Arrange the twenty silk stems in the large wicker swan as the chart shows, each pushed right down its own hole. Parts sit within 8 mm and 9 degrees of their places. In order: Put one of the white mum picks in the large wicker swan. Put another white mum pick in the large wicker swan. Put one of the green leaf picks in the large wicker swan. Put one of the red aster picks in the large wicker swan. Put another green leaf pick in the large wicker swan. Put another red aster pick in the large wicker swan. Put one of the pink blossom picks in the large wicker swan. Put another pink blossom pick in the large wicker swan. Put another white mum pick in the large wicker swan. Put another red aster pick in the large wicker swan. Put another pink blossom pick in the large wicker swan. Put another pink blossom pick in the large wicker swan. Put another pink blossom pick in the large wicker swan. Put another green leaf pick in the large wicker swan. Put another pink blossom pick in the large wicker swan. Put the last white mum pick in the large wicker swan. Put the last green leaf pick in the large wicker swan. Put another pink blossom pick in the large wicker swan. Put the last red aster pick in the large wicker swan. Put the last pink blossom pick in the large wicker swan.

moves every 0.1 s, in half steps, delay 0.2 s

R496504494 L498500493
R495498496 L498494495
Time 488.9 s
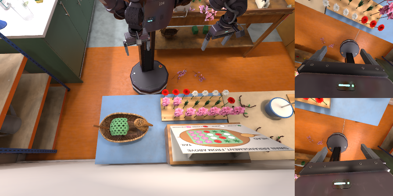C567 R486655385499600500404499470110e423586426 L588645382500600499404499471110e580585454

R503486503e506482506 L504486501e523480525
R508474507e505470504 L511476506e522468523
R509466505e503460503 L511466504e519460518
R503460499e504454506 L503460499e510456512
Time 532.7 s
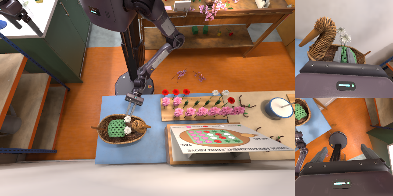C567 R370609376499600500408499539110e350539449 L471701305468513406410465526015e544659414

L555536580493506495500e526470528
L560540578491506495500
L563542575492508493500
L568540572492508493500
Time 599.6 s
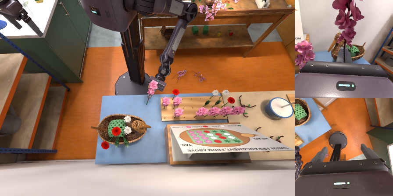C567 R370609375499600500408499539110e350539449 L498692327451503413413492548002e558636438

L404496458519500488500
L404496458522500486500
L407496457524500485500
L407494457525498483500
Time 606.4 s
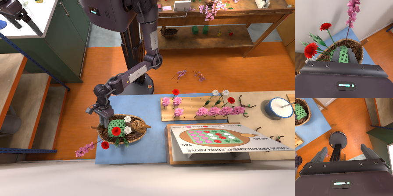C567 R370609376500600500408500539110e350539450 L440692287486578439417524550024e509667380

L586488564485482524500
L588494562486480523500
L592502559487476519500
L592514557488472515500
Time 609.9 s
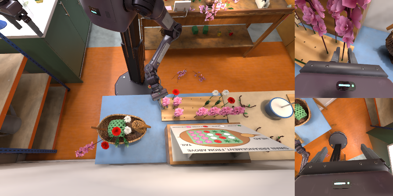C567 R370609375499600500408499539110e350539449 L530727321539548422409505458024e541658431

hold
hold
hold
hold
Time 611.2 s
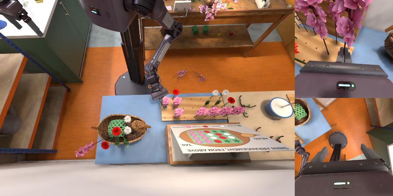C567 R370609375499600500408499539110e350539449 L530724322539548422410505458002e542657432

hold
hold
hold
hold
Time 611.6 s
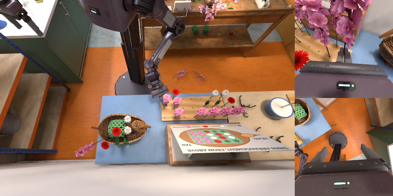C567 R370609376499600500408499539110e350539449 L530716322539548422409505458002e545654432

L475484500504508501500
L447468494511516506500
L428458488516520508500
L415452481519524507500
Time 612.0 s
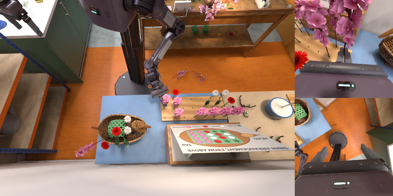C567 R370609375499600500408499539110e350539449 L527715321537549421408505460002e545654432

L409448477521526507500e510502465
L407450476521526507500e504510459
L408450472520524505500e488522456
L409452470518522502500
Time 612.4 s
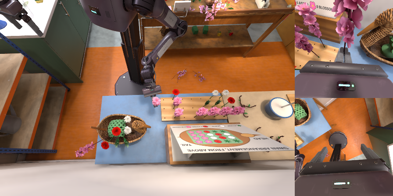C567 R370609375499600500408499539110e350539449 L510705317521562424403504477002e548653428

L409454470515520501500
L409456469513518500500
L409458464509514499500
L409460462505512498500
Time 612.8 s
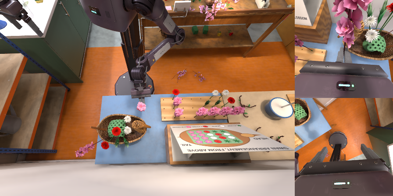C567 R370609375499600500408499539110e350539449 L490695310507572431400504494002e543659416

L410466460504510495500
L411476458503510491500
L412488455503508486500
L413498451503506484500
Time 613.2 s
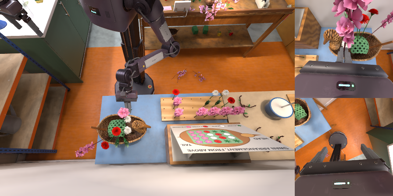C567 R370609375499600500408499539110e350539449 L470687302503576435400507503002e534663395

L417510446504506482500
L423518442505506480500
L427522437505504479500
L432522434507502479500
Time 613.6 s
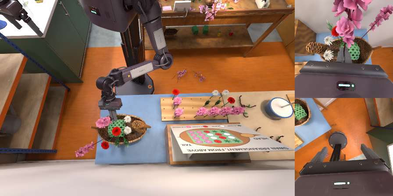C567 R370609375499600500408499539110e350539449 L451687290510577437402520508002e520660372

L438520434509498480500
L444516441508496482500
L461508455507496486500
L476504471506498489500
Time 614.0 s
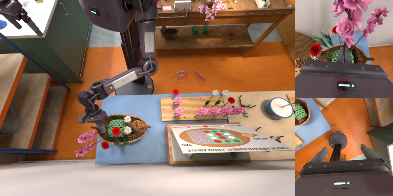C567 R370609375499600500408499539110e350539450 L436692275523577441407536510002e498654359

L489502488502500494500
L500498500501500498500
hold
hold
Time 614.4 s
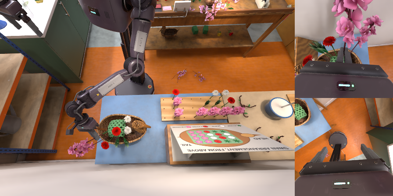C567 R369610375500600500408499539110e350539450 L430694267532577445411544510002e483647355

L501500503
hold
hold
hold
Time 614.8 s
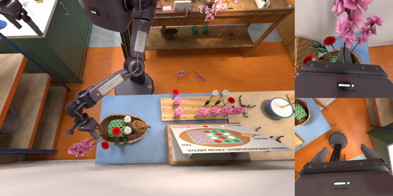C567 R370609376499600500408499539110e350539450 L430694267532577445411544510002e483647355

hold
L504500501
hold
hold
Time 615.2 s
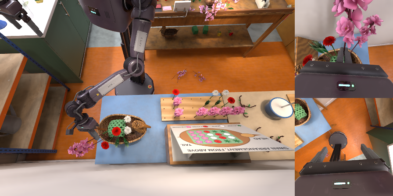C567 R370609375500600500408499539110e350539450 L430694267532577445411544510002e483647355

L510514489
L517530476499498502500
L517534476
L514526484
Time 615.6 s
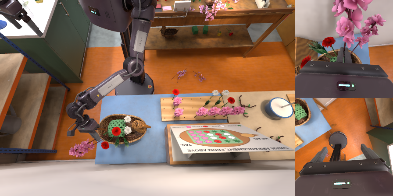C567 R370609376500600500408500539110e350539450 L431697265532577445411544510002e482647355

L513518494
L513516505
L516520514
L518526521
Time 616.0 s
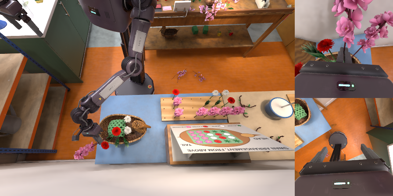C567 R370609375499600500408499539110e350539450 L434703262532577445410544509002e480647355

L517528523
L519526519
L511514510
hold
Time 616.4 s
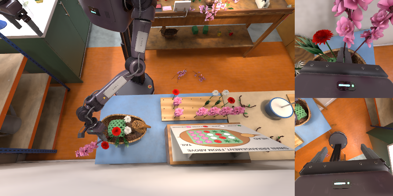C567 R370609376500600500408500539110e350539450 L437708266532577445410544509002e484650357

hold
hold
L501498503500502500515
L504498501500500500513
L504498501
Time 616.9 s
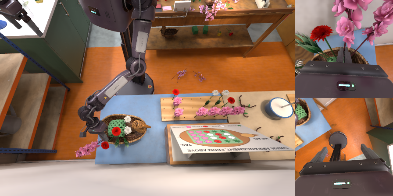C567 R370609376500600500408500539110e350539450 L438710267532577446411544509002e485651358

hold
hold
hold
hold
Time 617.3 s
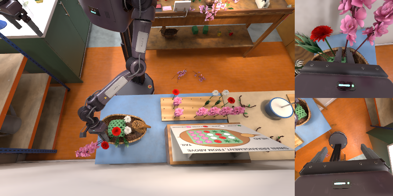C567 R370609375499600500408499539110e350539450 L438710267532578446411544509015e485651358

hold
hold
hold
L503496503
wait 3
L493476519
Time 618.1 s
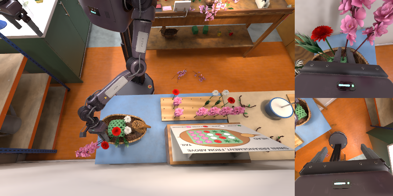C567 R370609375500600500408499539110e350539450 L438709267532577446411544509015e485651358

L485452537499502502500
L485450550496504511500
L490460558493508521509
L499474559492510529500
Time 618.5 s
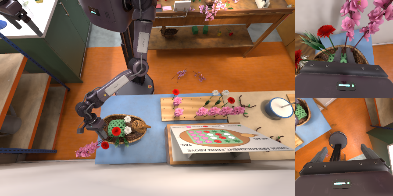C567 R370609375500600500408500539110e350539450 L435703272530578445410542510015e488652358

L505486553491510533500
L509492548488510534500
L511496546488512534500
L513498547488512534500e560532578
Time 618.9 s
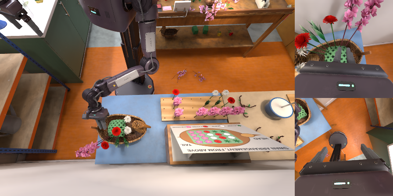C567 R370609376500600500408500539110e350539450 L435698284508578438404522515022e503660366

L514500545486510533500
L518500544486510535500
L520502545486510535500
L524502546486510533500
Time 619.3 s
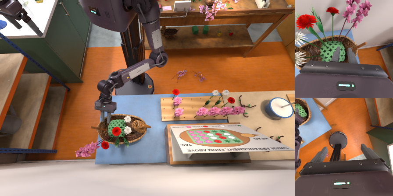C567 R370609375500600500408500539110e350539450 L437698293483571431403499522024e517667383

L528502548484510533500
L534504548483508532500
L540506550483508532500
L548506551482506534500
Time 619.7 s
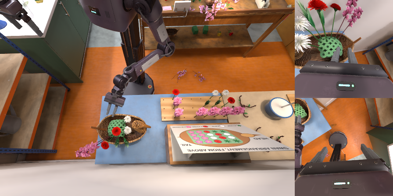C567 R370609376500600500408500539110e350539449 L443699303462556426408477531024e529667403

L558510552480504533500
L572514555478500528500
L584518557477496524500
L592520553478494520500
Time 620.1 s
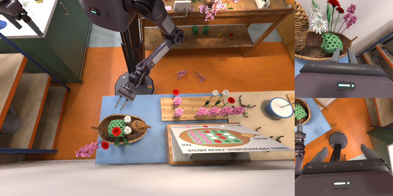C567 R370609375500600500408499539110e350539449 L455701314448534422417460539024e543659418

L596522548480492516500
L596524546483490511500
L597526544487488506500
L599526545489486502500e502480537
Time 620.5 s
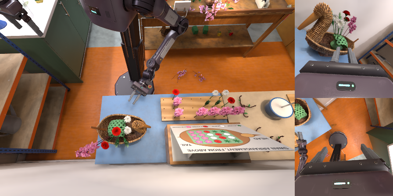C567 R370609375499600500408499539110e350539449 L475705326448514416421455541024e549650432

L598526547491486501500
L598526547492488499500
L598526547494488498500
L599526543497488497500
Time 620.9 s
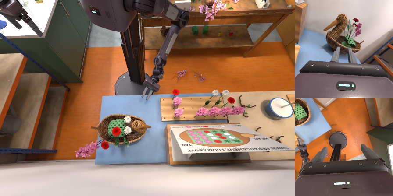C567 R370609375499600500408499539110e350539449 L497711336456507411418456537024e550645440

L598526540498488495500
L601524539500488494500
L603524540503488492500
L604522536503488491500
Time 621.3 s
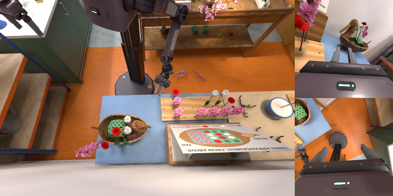C567 R370609375499600500408499539110e351539449 L518717345464506407414460531024e548642447

L605522534503488491500
L606520530506490489500
L605518526506490487500
L609516523508490488500
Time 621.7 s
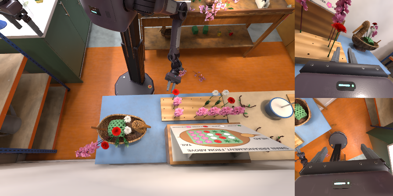C567 R370609375499600500408499539110e351539449 L542722352472511405409465522024e547641450

L609514521509490486500
L610510517510490484500
L610508513512490485500
L611506509512490485500
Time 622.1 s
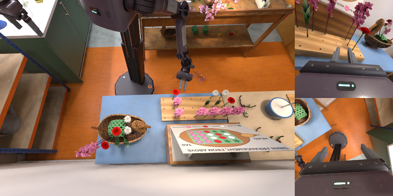C567 R370609375499600500408499539110e351539449 L566725357481520404404474514024e549640449

L611502504512490485500
L611496498512492483500
L609494496513492481500
L605490490513492481500
